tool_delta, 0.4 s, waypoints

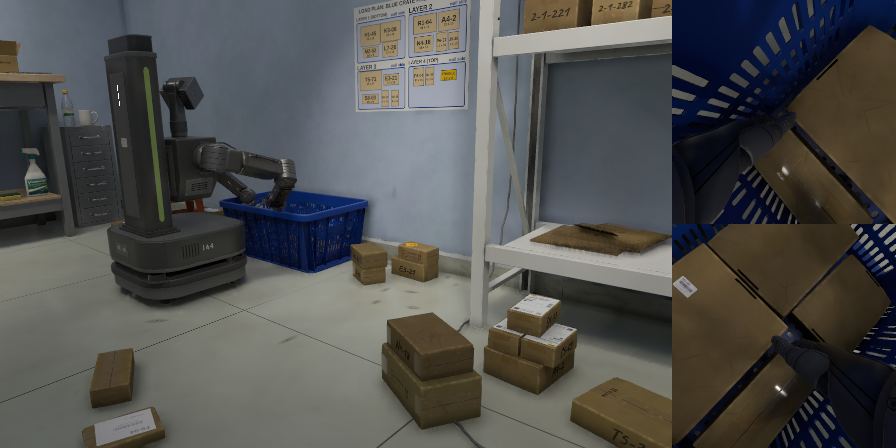R -324 589 2303, -54 69 48, 52 72 -46, 31, tips 58 73 73, 27 113 89, 5 121 93, -18 114 89, -39 95 78. L -391 589 2366, 51 69 -51, 50 -72 -49, 31, tips 58 -74 73, 28 -113 89, 5 -122 93, -18 -115 89, -39 -96 77. Base. Camera 673, -1 22 97, 100 3 0

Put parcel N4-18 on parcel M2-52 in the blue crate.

R502380384500500500501t500500500i500500500m500501500r500500500l500500500 L500619385500500500500t500500500i500500500m500501500r500500500l500501500 B500500500
